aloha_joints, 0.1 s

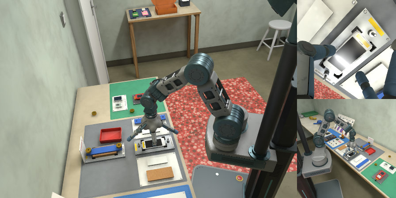R joints -81 87 23 116 0 41 59, 438 124 65, 1 0 -100, 41 -91 0, 63, tips 0 -41 157, 124 0 138, 0 41 157, -124 0 138. Torso joints 579. Base. Camera 147 935 1004, 27 -74 -62, -96 -28 -8
[-1.409, 1.525, 0.403, 2.016, -0.003, 0.715, 1.030, 0.39, 0.000, -0.041, 0.157, 0.124, 0.000, 0.138, 0.000, 0.041, 0.157, -0.124, 0.000, 0.138, 0.579, 0.000, 0.000, 0.000]

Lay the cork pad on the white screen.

[-1.405, 1.520, 0.381, 2.012, -0.003, 0.745, 1.031, 0.39, 0.000, -0.041, 0.157, 0.123, 0.000, 0.139, 0.000, 0.041, 0.157, -0.124, 0.000, 0.138, 0.578, 0.000, 0.000, 0.000]
